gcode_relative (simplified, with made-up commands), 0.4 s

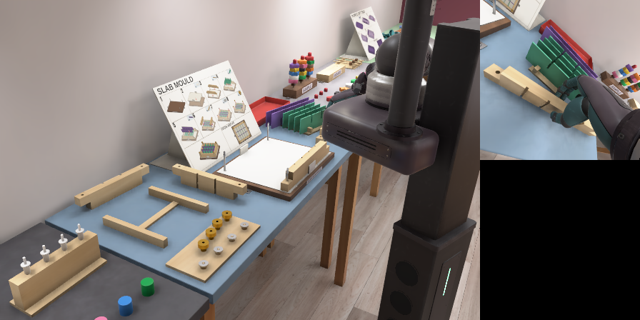R 543 -370 896, 4 1 -100, 95 32 4, 32, tips 15 23 125, 24 70 125, 7 70 125, -10 40 66, -21 39 59. Base. Camera -552 928 1524, 72 -54 -44, -60 -80 1

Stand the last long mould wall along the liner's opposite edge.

G91 G1 X0.0 Y0.0 Z0.0 A0.0 B0.0 C0.0 S17.6
M100 (thumb) 0.0 8.9 0.0
M100 (index) -0.4 -7.1 0.1
M100 (middle) 0.0 -7.2 0.1
